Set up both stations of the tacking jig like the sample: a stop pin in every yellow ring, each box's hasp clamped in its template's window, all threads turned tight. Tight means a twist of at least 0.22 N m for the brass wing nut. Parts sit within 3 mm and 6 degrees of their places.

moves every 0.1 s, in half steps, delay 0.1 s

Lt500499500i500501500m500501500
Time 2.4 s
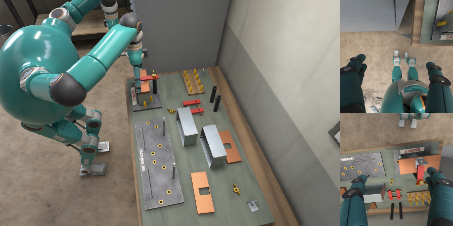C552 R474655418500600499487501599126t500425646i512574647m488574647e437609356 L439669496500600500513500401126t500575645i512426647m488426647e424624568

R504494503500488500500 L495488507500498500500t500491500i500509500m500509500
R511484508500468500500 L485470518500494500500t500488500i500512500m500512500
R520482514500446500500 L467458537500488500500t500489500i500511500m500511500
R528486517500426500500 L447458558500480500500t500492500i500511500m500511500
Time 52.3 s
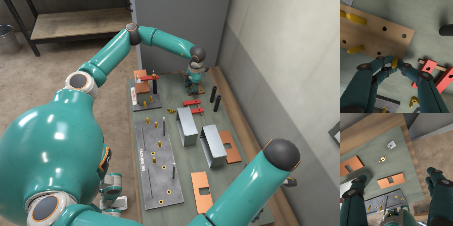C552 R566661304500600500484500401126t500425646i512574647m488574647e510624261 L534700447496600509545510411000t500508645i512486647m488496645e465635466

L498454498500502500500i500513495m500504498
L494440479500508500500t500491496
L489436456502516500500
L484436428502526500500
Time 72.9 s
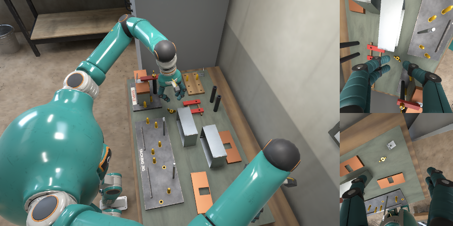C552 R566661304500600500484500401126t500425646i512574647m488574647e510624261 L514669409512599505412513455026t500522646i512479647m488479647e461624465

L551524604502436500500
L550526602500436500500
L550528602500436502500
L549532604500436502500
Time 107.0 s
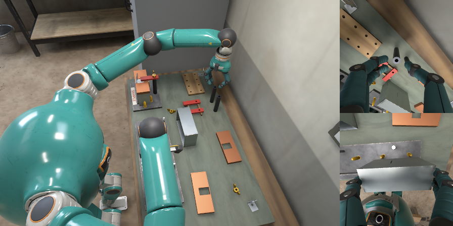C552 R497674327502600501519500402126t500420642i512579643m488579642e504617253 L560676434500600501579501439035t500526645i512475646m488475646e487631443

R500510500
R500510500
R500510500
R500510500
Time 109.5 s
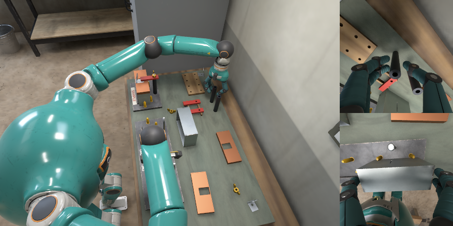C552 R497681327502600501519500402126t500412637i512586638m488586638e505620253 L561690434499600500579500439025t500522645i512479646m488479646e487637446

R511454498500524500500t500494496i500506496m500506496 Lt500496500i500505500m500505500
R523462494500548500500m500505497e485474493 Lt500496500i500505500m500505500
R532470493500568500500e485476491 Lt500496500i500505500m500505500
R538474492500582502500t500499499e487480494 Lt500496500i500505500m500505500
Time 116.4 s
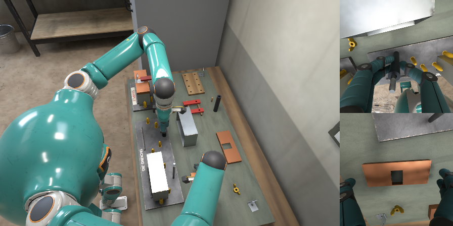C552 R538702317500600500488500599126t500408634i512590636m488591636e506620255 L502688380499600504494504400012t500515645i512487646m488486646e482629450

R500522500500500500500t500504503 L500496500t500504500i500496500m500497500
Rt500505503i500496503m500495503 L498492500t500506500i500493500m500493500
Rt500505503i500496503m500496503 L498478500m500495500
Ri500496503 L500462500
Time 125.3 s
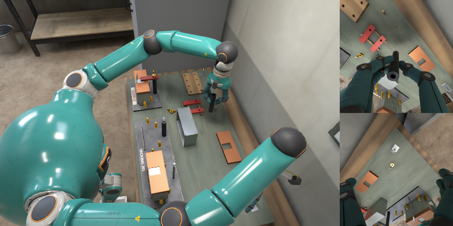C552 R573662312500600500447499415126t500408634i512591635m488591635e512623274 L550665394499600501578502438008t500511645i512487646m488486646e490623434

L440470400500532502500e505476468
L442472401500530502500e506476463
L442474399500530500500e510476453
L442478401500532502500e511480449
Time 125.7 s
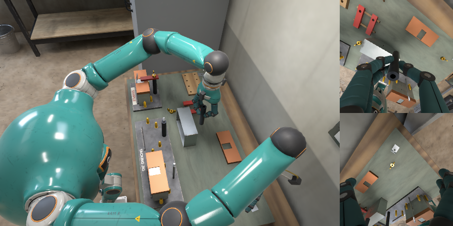C552 R573662312500600500447499415126t500408634i512591635m488591635e512623274 L539660375498600501564502423008t500511645i512487646m488486646e491619429

L442478403500532502500
L442478401500532502500
L440480398500530502500
L442484403500530500500e498468431
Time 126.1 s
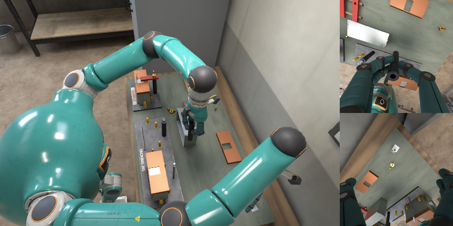C552 R573662312500600500447499415126t500408634i512591635m488591635e512623274 L526655353498600502543503410008t500511645i512487646m488486646e493615417

L446488410500528500500e491466432
L459496430500522500500e495482444
L474504453500514502500e501496462
L486502477500508502500
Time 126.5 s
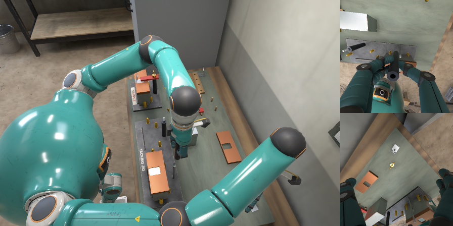C552 R572662312500600500447499415126t500408634i512591635m488591635e512623274 L515653334498600504525504403008t500511645i512487646m488486646e492609402

L495502493
hold
hold
hold
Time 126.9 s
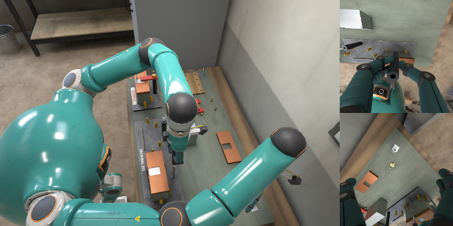C552 R572662312500600500447499415126t500408634i512591635m488591635e512623274 L513654331498600504521504402008t500511645i512487646m488486646e493609400

L500500500
L500504498
L500506498
L500508498
L500510500
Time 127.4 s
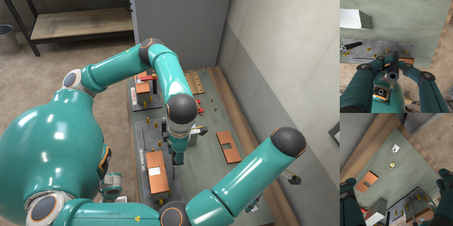C552 R573662312500600500447500415126t500408634i512591635m488591635e512623274 L513655331498600504521504402008t500511645i512487646m488486646e493610400

L500512500
L500510500
L500510500
L500508500
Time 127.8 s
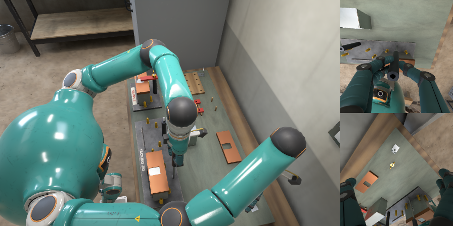C552 R573662312500600500447500415126t500408634i512591635m488591635e512623274 L513657331498600504521504402008t500511645i512487646m488486646e493611400

hold
hold
L500522500
L500546500
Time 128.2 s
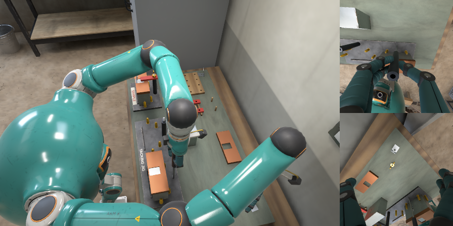C552 R573662312500600500447500415126t500408634i512591635m488591635e512623274 L513658331498600504521504402008t500511645i512487646m488486646e494611400

L500558500500500502500
L500558500
L500558500
L500558500
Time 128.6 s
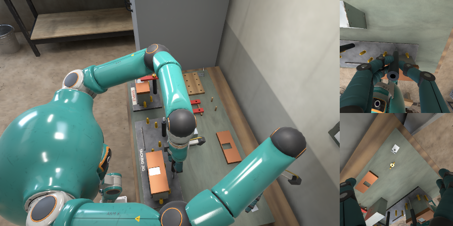C552 R573662312500600500447500415126t500408634i512591635m488591635e512623274 L513671331497600504521504402008t500511645i512487646m488486646e497618402

L500558500
L500558500
L500548500
L500536500
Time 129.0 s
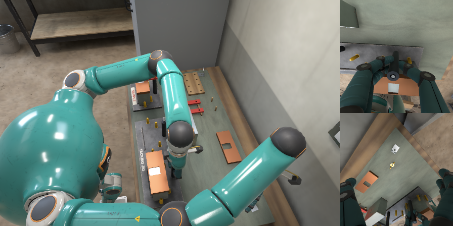C552 R573662312500600500447500415126t500408634i512591635m488591635e512623274 L513684331497600504521504402008t500511645i512487646m488486646e499625402

L500516500
L500504500
hold
hold
L500502500t500493497i500506498m500506498
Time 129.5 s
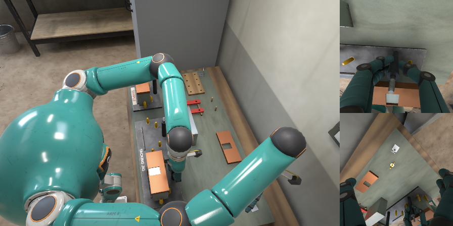C552 R572662312500600500447500415126t500408634i512591635m488591635e512623274 L513688331497600504521504402009t500512645i512487646m488486646e499626402

Lt500501500i500501500m500501500
Lt500501500i500498500m500499500
L500500500t500502500i500497500m500497500
L500496500t500503500i500496500m500496500
L500490502t500508500i500493500m500493500
L500474502
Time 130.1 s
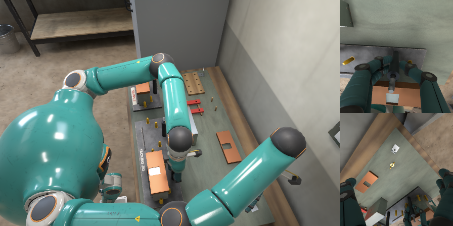C552 R573662312500600500447499415126t500408634i512591635m488591635e512623274 L513687331497600504521504402018t500517646i512482646m488481647e499625402

L500458500i500497500m500498500e490470496
L500446500e489466496
L500440500t500499500i500502500m500503500
L502440502t500495498m500503499
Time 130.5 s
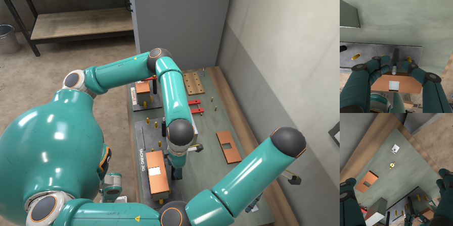C552 R572662312500600500447499415126t500408634i512591635m488591635e512623274 L513676331497600504521504402025t500521646i512479646m488479647e497619402

L503442509500498500500t500499500m500502500
L507450530500492500500t500496499i500503499m500503499
L515458557498486500500t500502500i500499500m500499500
L522472585498480498500t500501501i500500501m500499501
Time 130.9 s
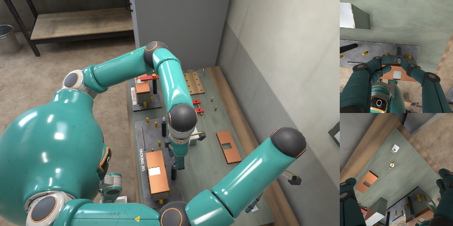C552 R572662312500600500447500415126t500408634i512591635m488591635e512623274 L514666335497600503525504403019t500518645i512481646m488482646e495615404

R500500502 L527486602498476498500t500502501i500500501m500499501
L528496610498474500500
R498500502500498500500 L529500613496474499500e470506594
R491494515500496500500 L530506611496474497500e465506587
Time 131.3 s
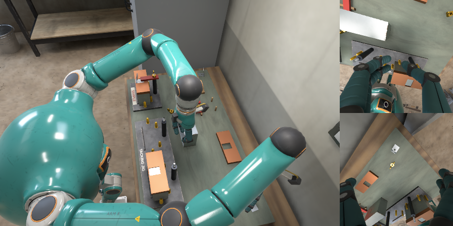C552 R572662312500600500447500415126t500408634i512591635m488591635e512623274 L520663358498600500542501409022t500520646i512481647m488481647e491615423

R480490531500492500500 L528508608498474498500
R466494555500484500500 L528512608498474498500
R453500573500478500500e496488511 L528512608498474498500
R445504586502474500500 L528516608498474498500
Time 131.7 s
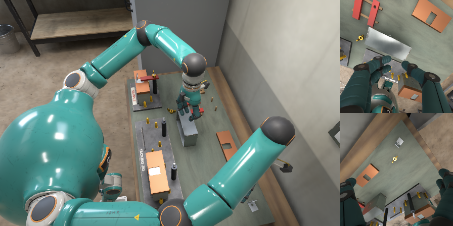C552 R566661323500600500457500410126t500408634i512591635m488591635e511621276 L527665385500600497561498421022t500520646i512481647m488481647e481619445

R442508590502472500500 L528516608498474498500
R439512593500472500500 L528518608498474498500
R439512593500472500500 L530518609499474496500e460512544
R440514591500472500500 L528518606499474496500e463508536
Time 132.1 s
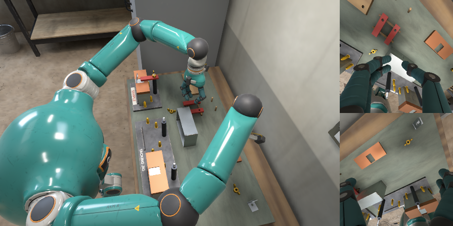C552 R554663341501600500475500403126t500408634i512591635m488591635e511621281 L532668405502600496574495432022t500520646i512481647m488481647e475622454

R440518591502472502500 L528518608499474496500
R442518591502474502500 L528522606499474496500
R442522591500474500500 L530524609499474496500
R442522590500472500500 L528522606499474496500
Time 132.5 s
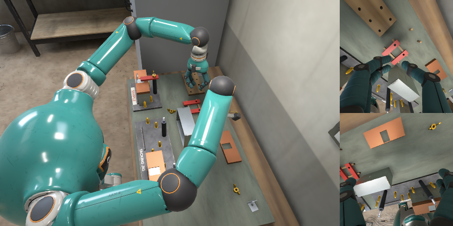C552 R540667363500600500497500400126t500408634i512591635m488591635e511622296 L539673432506600495586492450022t500520646i512481647m488481647e466626462

R442526590502472500500 L528524606499474496500
R447530584502476500500 L528526606501474496500
R451534575500478500500 L528528606501474496500
R467534551500484500500 L529528604501476496500
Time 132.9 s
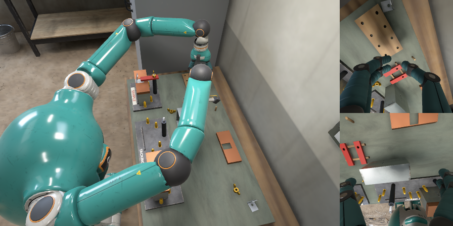C552 R529673379500600500515500401126t500408634i512591635m488591635e509624307 L544678453509599496593490466022t500520646i512481647m488481647e465629464

R483532528502490500500 L529530604501476496500e519514493
R494522511 L529534600499476496500e522516488
R498508502 L527534594501476496500
L520532572500482498500
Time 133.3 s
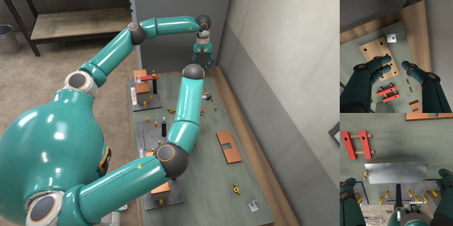C552 R526678385500600501521501402126t500408634i512591635m488591635e508628313 L551686478513599498598487485022t500520646i512481647m488481647e470634462

L512526547500488498500
L506516523
hold
R500500500
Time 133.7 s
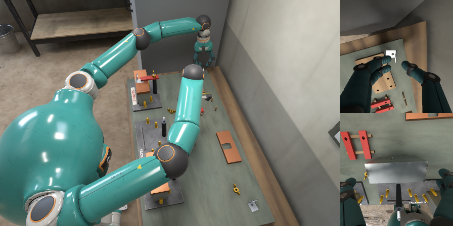C552 R526678385500600501521501402126t500408634i512591635m488591635e508628313 L552690484514599498599486490022t500520646i512481647m488481647e474637460

hold
hold
hold
R502518500498502500500
R504534501t500504503i500496503m500497503
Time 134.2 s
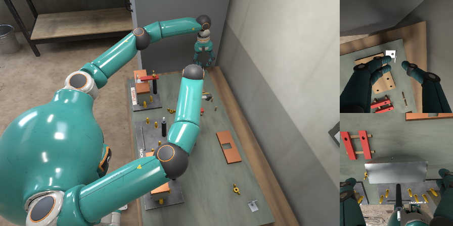C552 R526679385500600500520500402126t500408634i512591635m488591635e508628313 L552689484514599499599486490022t500520646i512481647m488481647e474637460

R504538501t500505504i500495504m500491507
R502530500t500505504m500495504
R498516500t500505504i500495504m500494504
R498504500t500502501i500497502m500499501
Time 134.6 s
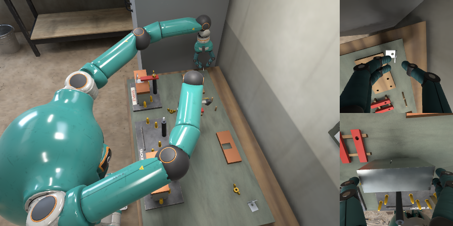C552 R526686385500600500520500402126t500413638i512587639m488585640e509631313 L552690484514599499599486490022t500520646i512481647m488481647e474637460

R500500500t500508504i500494503m500493504
Rt500505503m500496503
Ri500495503m500494503
Rt500499500i500501500m500497501
Rt500510504i500494503m500490504
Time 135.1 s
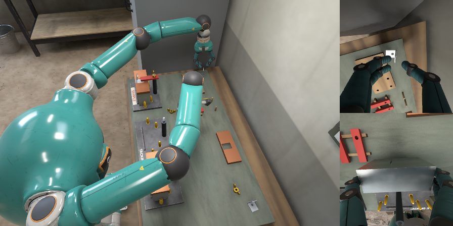C552 R526686385500600500520500402126t500418641i512581643m488580643e509631313 L552689484514599499599486490022t500520646i512481647m488481647e474637460

Rt500522507i500486505m500483506
Rt500529509i500479507m500477508
R500498500m500476507
R500478500t500527508i500479507m500476508
R500454500i500480507
R496424499 L500500500
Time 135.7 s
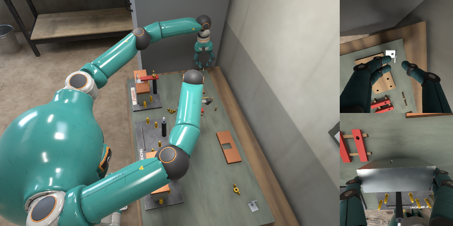C552 R526683385500600500520500402126t500420642i512579643m488579643e509631313 L552690484514599499599486490022t500520646i512481647m488481647e474637460

R490406498
R478394496
R466396494
R451400490
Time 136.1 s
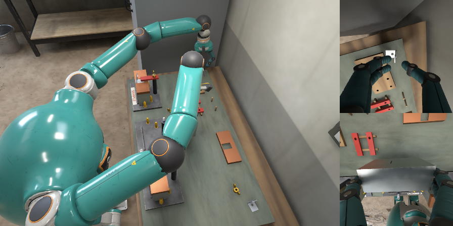C552 R523663384500600500520500402126t500420642i512580643m488580643e505621314 L552690484514599499599486490022t500520646i512481647m488481647e474637460

R437408487498500500500e473440491
R421424485
R410446481
R406480478500500500500
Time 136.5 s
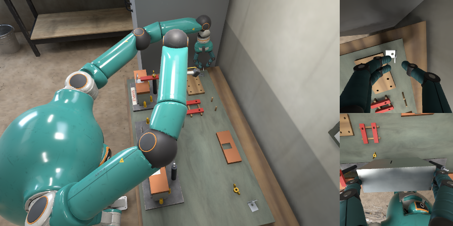C552 R508644381501600499520499402126t500420642i512580643m488580643e500609312 L552690484514599499599486490022t500520646i512481647m488481647e474637460

R412514481
R425552485
R443580488
R465596492498500500500
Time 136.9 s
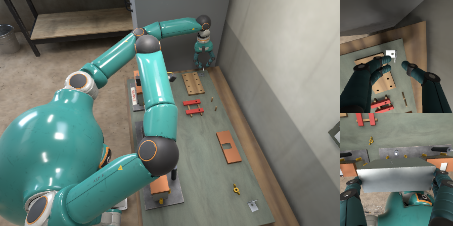C552 R490651378501600500520499402126t500420642i512580643m488580643e501607306 L552690484514599499599486490022t500520646i512481647m488481647e474637460

R481596495
R492578499
R498556500
R500534500
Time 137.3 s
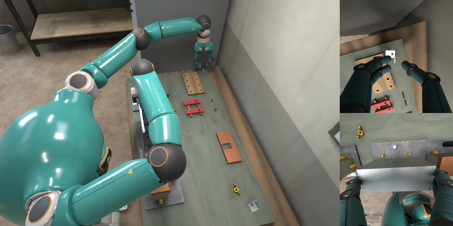C552 R487670377502600499520499402126t500420642i512580643m488580643e506616306 L552690484514599499599486490022t500520646i512481647m488481647e474637460

R500518500
R498506500
hold
hold
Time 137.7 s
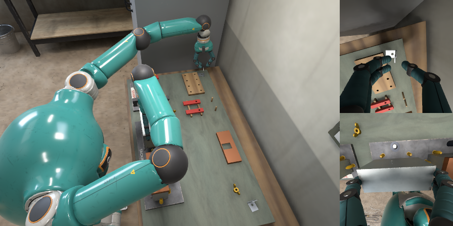C552 R487673376502600499520499402126t500420642i512580643m488580643e506617306 L552690484514599499599486490022t500520646i512481647m488481647e474637460

hold
R502496500
R500494500
R500494500
hold
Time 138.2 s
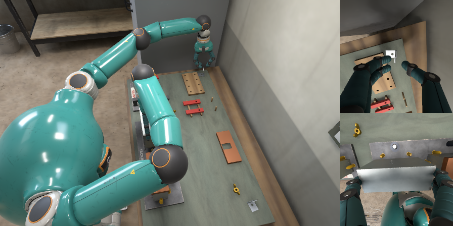C552 R487672376502600499520499402126t500420642i512580643m488580643e506617306 L552690484514599499599486490022t500520646i512481647m488481647e474637460

hold
hold
R500500500502500500500
R502500500504500501500
R502502498504500501500
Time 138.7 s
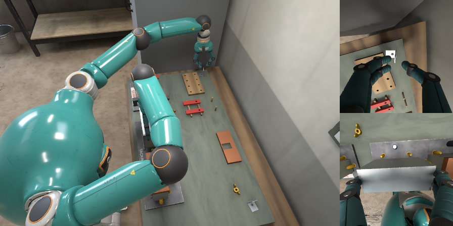C552 R487672377501600500520500402126t500420642i512580643m488580643e507617305 L552690484514599499599486490022t500520646i512481647m488481647e474637460

R502506498
R500510500
R500510500e500500500
R500510500e500500498
